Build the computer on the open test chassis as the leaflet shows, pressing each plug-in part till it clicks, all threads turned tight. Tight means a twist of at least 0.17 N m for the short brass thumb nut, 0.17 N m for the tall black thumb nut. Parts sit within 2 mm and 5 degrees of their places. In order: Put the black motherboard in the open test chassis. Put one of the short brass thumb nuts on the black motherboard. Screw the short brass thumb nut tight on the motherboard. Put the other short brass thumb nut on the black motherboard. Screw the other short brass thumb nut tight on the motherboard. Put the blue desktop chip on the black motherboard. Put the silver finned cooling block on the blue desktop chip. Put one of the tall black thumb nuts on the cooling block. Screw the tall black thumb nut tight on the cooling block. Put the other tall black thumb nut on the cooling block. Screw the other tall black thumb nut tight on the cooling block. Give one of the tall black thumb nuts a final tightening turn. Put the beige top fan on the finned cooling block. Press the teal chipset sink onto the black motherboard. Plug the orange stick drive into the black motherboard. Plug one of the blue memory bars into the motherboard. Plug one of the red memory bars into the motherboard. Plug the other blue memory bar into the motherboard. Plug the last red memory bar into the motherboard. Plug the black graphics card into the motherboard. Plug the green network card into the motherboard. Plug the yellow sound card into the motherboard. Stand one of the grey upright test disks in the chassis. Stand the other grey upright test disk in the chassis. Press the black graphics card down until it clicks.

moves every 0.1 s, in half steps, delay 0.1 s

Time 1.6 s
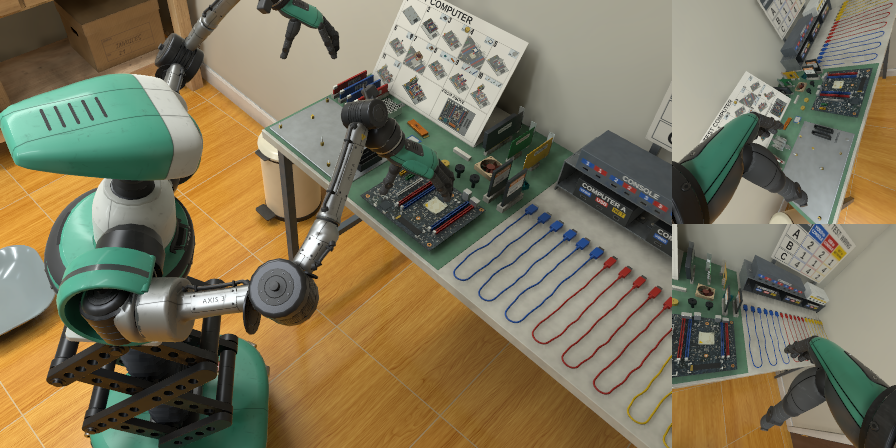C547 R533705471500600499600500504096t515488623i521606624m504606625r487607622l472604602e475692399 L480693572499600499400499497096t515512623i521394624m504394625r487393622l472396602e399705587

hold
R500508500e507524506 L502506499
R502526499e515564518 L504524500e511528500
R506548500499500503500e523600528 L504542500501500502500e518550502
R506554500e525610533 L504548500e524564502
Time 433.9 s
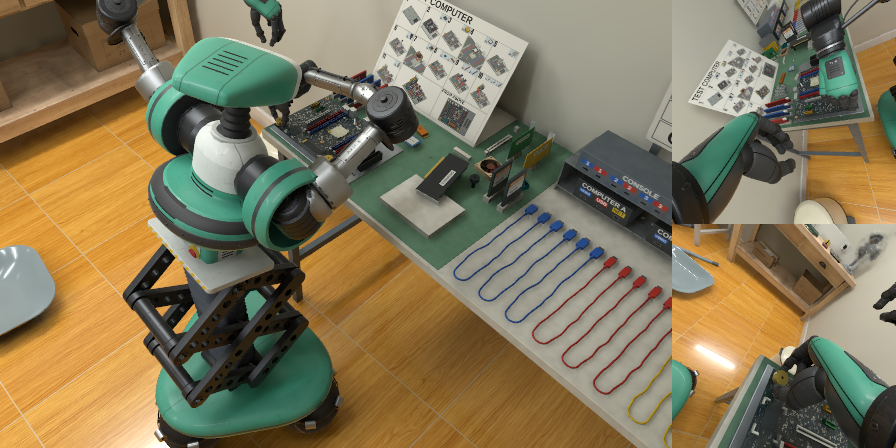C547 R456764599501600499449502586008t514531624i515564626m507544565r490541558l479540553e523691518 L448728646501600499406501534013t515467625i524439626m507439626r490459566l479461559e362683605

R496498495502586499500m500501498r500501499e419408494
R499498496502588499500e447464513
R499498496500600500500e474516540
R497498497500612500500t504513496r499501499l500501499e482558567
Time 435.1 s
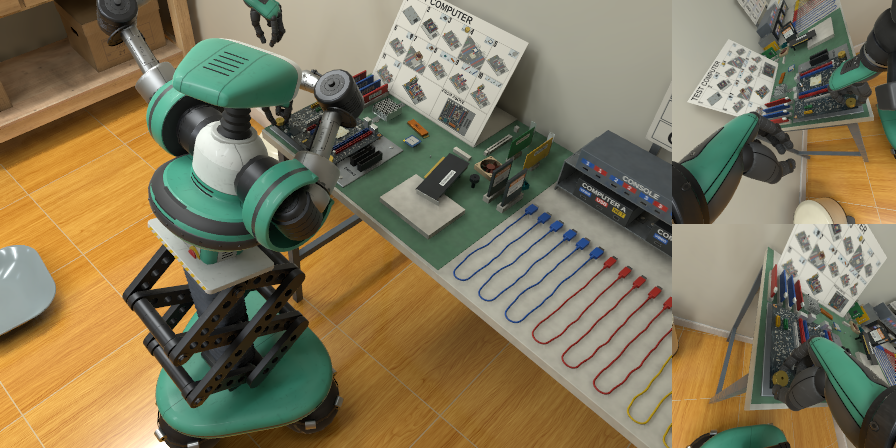C547 R456763599501600499592500540011t515529624i515566626m507545563r490542556l478542551e499700540 L448728646501600499406501534013t515467625i524439626m507439626r490459566l479461559e362684605

R499480498500420500500t500498500i499502500e559482465
R499484496500402500500t500495500i500505500m500500501r500500501l500500501e575488455
R500490496500394500500t500495500i500505499m500500504r500500503l500498503e585498447
R501494497500392500500t500496500i500503499m500500506r500499503l501497504e587516446
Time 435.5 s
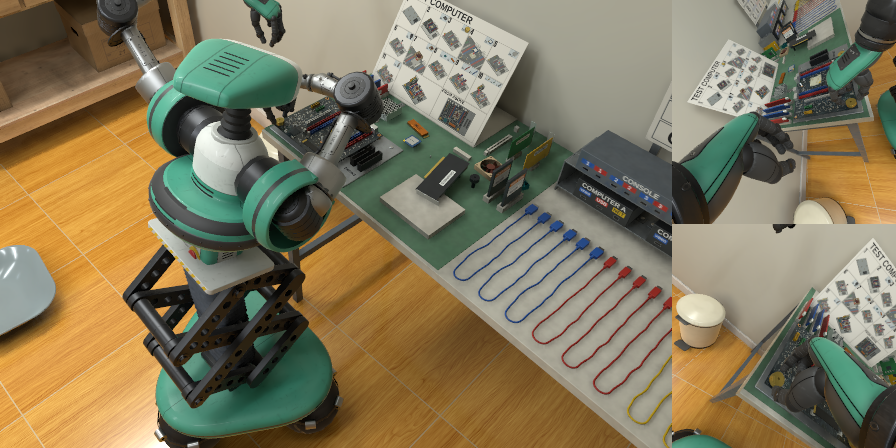C547 R456760599502600498546501589018t515525624i515571625m507544566r490541558l478541552e513698531 L448728646501600499406501534013t515467625i524439626m507439626r490459566l479461559e362684605

R504498499501392502500t500498500m499500506r500499507l500499504
R504500500499392503500m499500506r500499505l501500503
R504500500499394503500m500499504r500500504l500500502e561550458
R504500500501396502500m500499504r500500502l500500502
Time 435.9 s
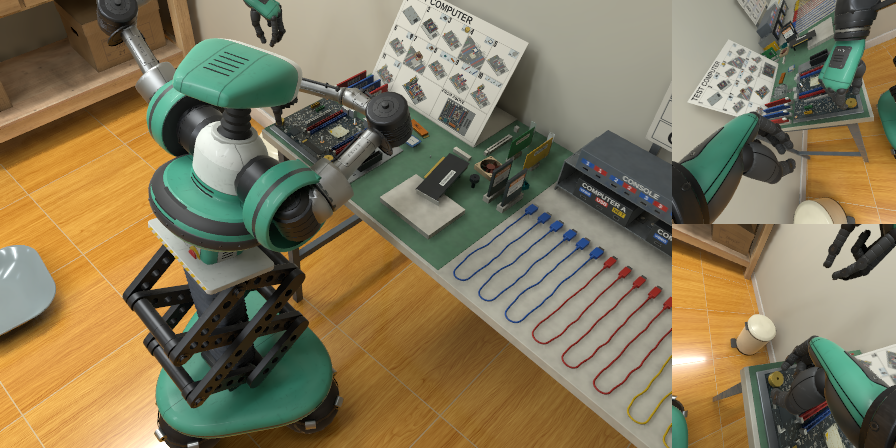C547 R456760599502600498481502598019t515524624i515572625m506544572r490540564l478540556e527706522 L448728646501600499406501534013t515467625i524439626m507439626r490459566l479461559e362684605

R503498501501400502500m500500502r500500502l500500502
R503502503499402503500r500500502
R503502503497400503500l501500502
R503502503496396501500
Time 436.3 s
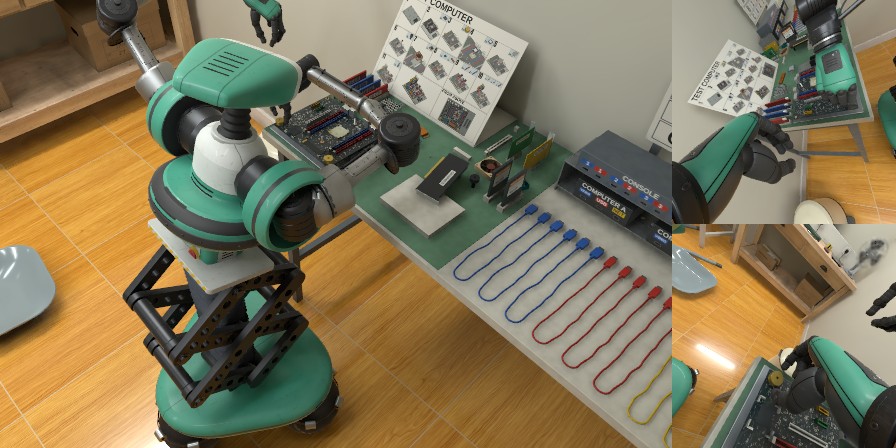C547 R457760599502600498422502562019t515523624i515572625m506543574r490540566l478540558e530720522 L448728646501600499406501534013t515467625i524439626m507439626r490459566l479461559e362683605

R501500502498392501500m500500501
R498500501499390503500l500499501e441508559
R496506500499392503500e432464558
R494510500500396500500e419458558
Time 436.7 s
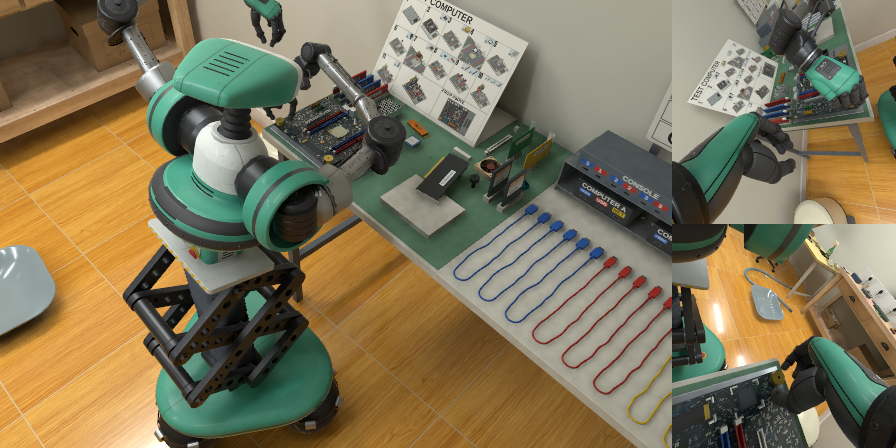C547 R457760599501600499400501490019t515523624i515572625m506543574r490540566l479539560e519722533 L448728646501600499406501534013t515467625i524439626m507439626r490459566l479461559e362684605

R494514500500416500500t500504500i500496500e425482550
R496516500498446501500
R502514499500474500500t500504500i500496500
R502506499500490500500t500504500i500495500
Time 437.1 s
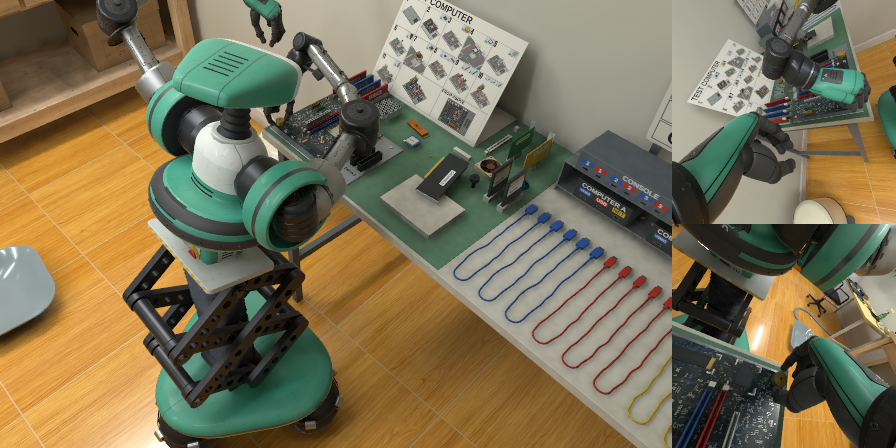C547 R456763599501600499414500450014t515527624i515568625m506543574r490540566l478539560e509721540 L448728646501600499406501534013t515467625i524439626m507439626r490459566l479461559e362684605

hold
Rt500504500i500495500
Rt500501500i500498500
R502500499501530497500t501507498i502492498m500500498r500500498l501501498
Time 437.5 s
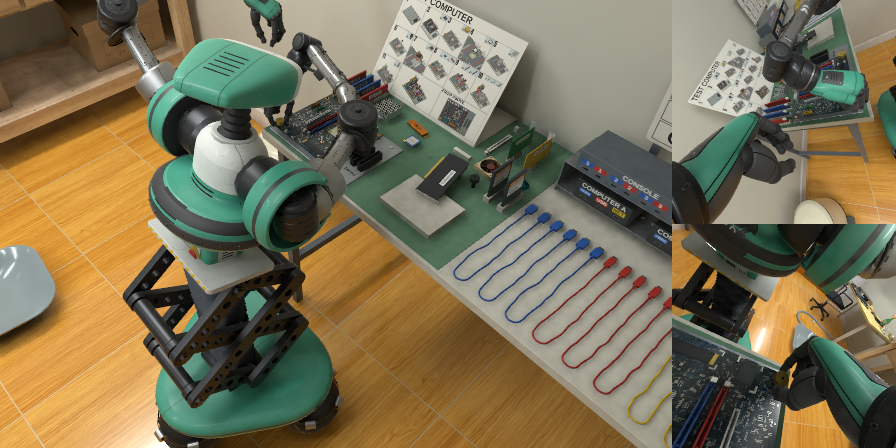C547 R456763599501600498414500449011t515529625i515566626m506543574r490540566l478539560e508721541 L448728646501600499406501534013t515467625i524439626m507439626r490459566l479461559e362684605

R506500500501576497500t501514496i502486496m500500497r500500497l501500497e571492456
R508498499502608499500t502517495i503484495m500500497l501500497
R506496500502620499500i502482494m500500497r500500497l501500497e587464424
R504496499502618499500m500500497r500500497
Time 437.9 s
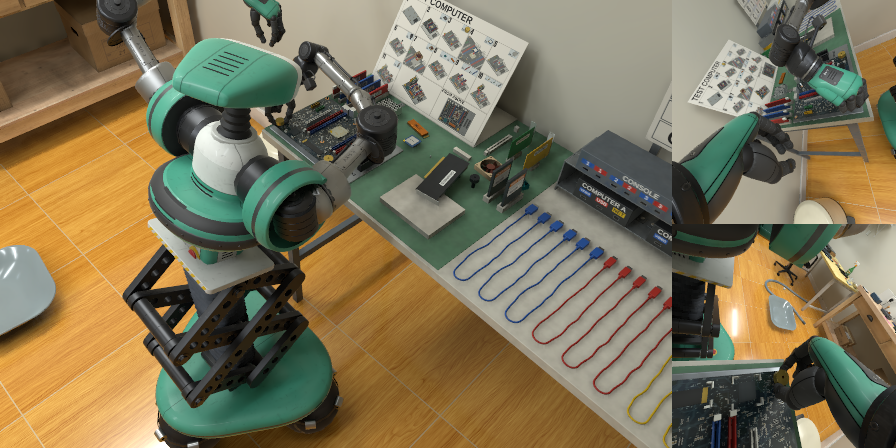C547 R456764599502600498402503521007t514533624i516565626m506544570r490540562l479539556e523718530 L448728646501600499406501534013t515467625i524439626m507439626r490459566l479461559e362684605

R502496499503612501500i502482494m500500497l500500498e540418436
R501496497504604500500m500500497r500500497l500500498
R499496498504594500500m500500497l500500498e481380460
R499496496503588501500
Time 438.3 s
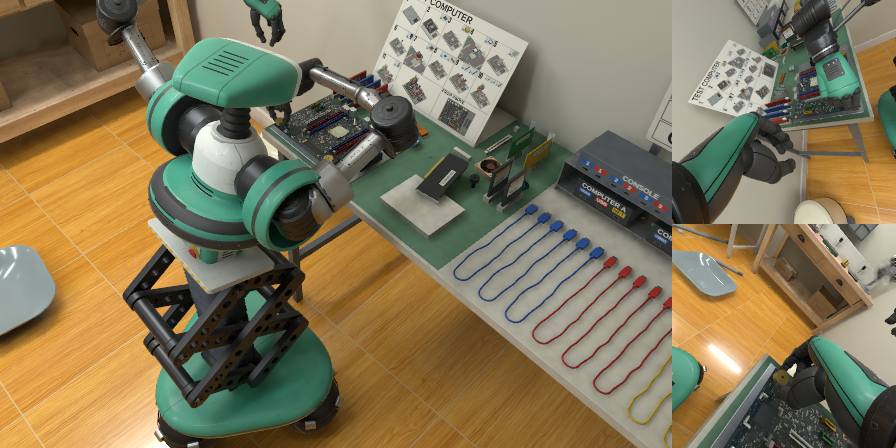C547 R456764599502600498434502575007t513532624i516565625m507544567r490540560l479539554e526699519 L448728646501600499406501534013t515467625i524439626m507439626r490459566l479461559e362683605

R497496497503586501500t505514495m500500497r500501497l500501498
R497496497502586499500
R497496497502586499500e440450510
R499496498502576499500t508514496m500501498r499501499l500501499e474496521
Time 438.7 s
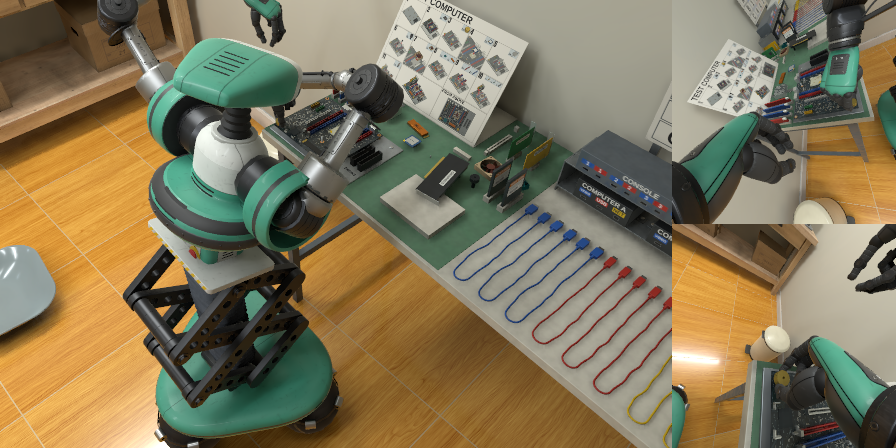C547 R456764599501600498495502600006t511533623i516564625m507544564r490541557l479540552e513680518 L448728646501600499406501534013t515467625i524439626m507439626r490459566l479461559e363683605

R502496499502558499500e492518524
R501496497501546497500e493520526
R499496498499542498500t509514496r500502499l500501500e495522526
R499500498500484500500e501492491
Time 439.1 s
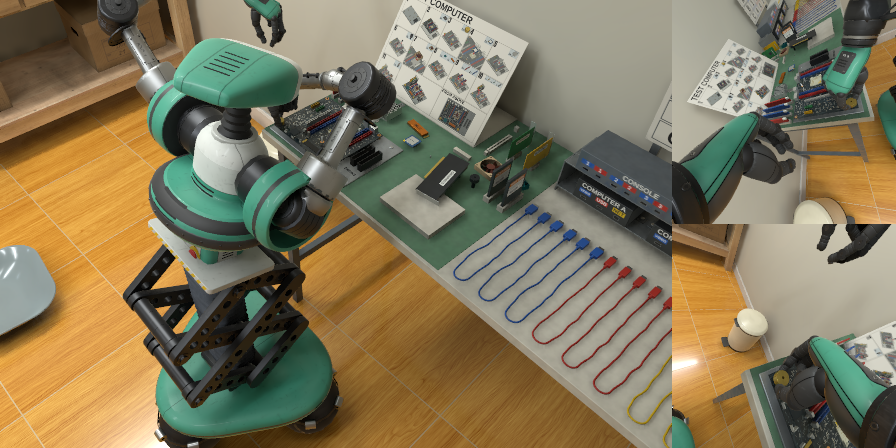C547 R456764599501600499524501597007t511532623i516564625m507545563r490542556l478541551e512684523 L448728646501600499406501534013t515467625i524439626m507439626r490459566l479461559e362683605

hold
Rt510515496
hold
hold
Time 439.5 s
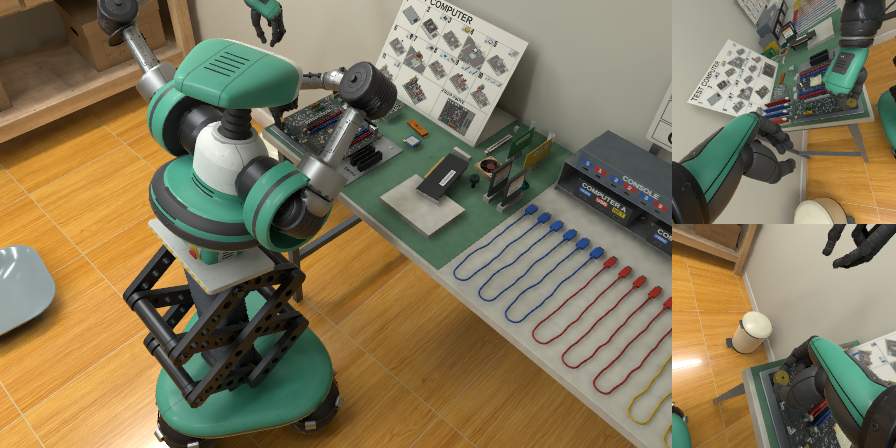C547 R456764599501600499509501600008t514532624i516564625m507545563r490543556l478542551e512682520 L448728646501600499406501534013t515467625i524439626m507439626r490459566l479461559e362684605

R497496499500500500500t503508498i500492498
R496492501500494500500t500501500i500501500
R497484503500472500500t500499500
R499478503500446500500t501499500i501501500
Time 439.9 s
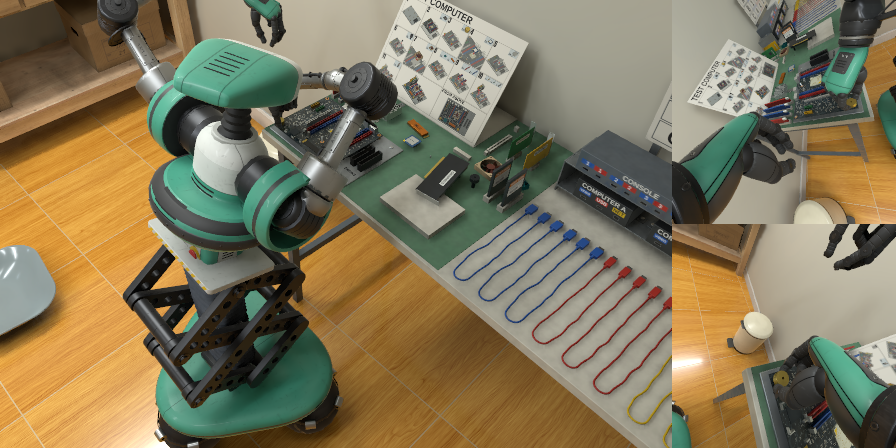C547 R456763599501600499501501600010t513530624i516565625m507545563r490543556l478542551e514683520 L448728646501600499406501534013t515467625i524439626m507439626r490459566l479461559e362684605

R502480499500424500500t501499499i501502500
R506486498500414500500t500497500i500503500m500500501e573590494
R506494500498410501500t500493500i499504500m500499505r500499502l500500503e567620507
R506500500498408501500t501494500m500500506r500498506l501498505
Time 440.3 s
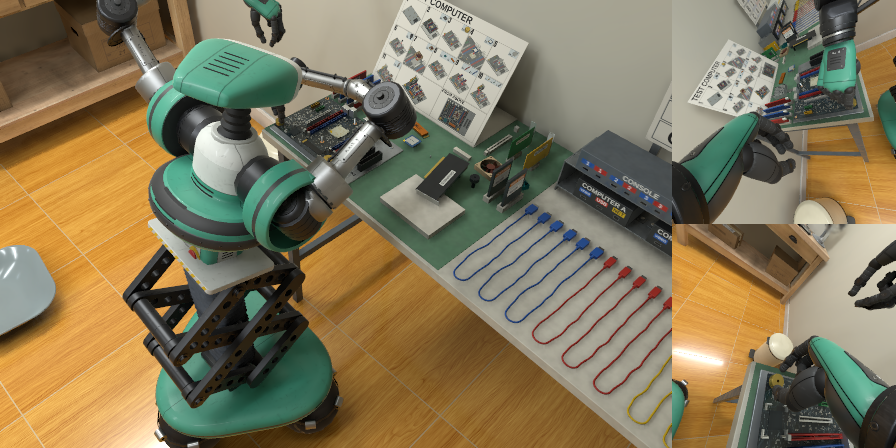C547 R456759599502600499446502584014t514527624i516568625m507544564r490543556l478542552e527700519 L448728646501600499406501534013t515467625i524439626m507439626r490459566l479461559e362684605

R504502500498404501500t501496500i499502500m500500506r500498504l501497504
R503502501500402500500m500500506r500498506l501498504
R501502502498402501500i500501500m500500502r500499505l500500502
R500500500498400501500m500500502l500500502e451536557
